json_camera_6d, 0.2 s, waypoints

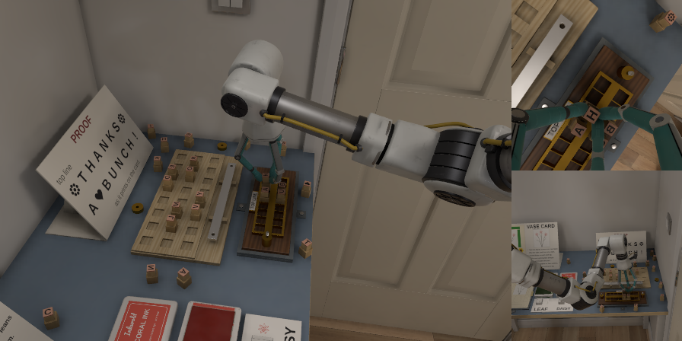R 30 14 960, 10 65 75, 99 -4 -9, 10, tips 0 -19 200, 6 5 200, -6 5 200. Base. Camera 691, 5 -77 -64
{"arm": {"position": [0.030, 0.014, 0.960], "rotation": [0.026, -0.757, 0.653, 0.995, -0.044, -0.090], "gripper": 0.010, "thumb": [0.000, -0.019, 0.200], "index": [0.006, 0.005, 0.200], "middle": [-0.006, 0.005, 0.200]}, "base": [0.000, 0.000, 0.000]}

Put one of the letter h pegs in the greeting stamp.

{"arm": {"position": [0.029, 0.020, 0.960], "rotation": [0.013, -0.746, 0.666, 0.993, -0.067, -0.095], "gripper": 0.000, "thumb": [0.000, -0.005, 0.196], "index": [0.001, -0.005, 0.196], "middle": [-0.001, -0.006, 0.196]}, "base": [0.000, 0.000, 0.000]}
